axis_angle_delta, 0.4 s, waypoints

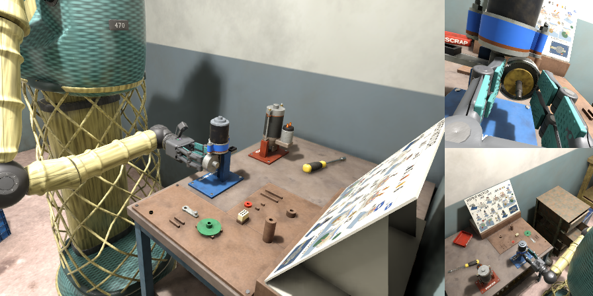R 472 94 75, 100 0 0, 0 -100 0, 45. Base. Camera 1003 -466 490, -57 69 -43, 75 66 6

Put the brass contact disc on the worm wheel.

position: -0.2 0.0 -0.1; rotation: -0.44 0.16 0.89 0.1; gripper: 4.0
base: 0.0 0.0 0.0
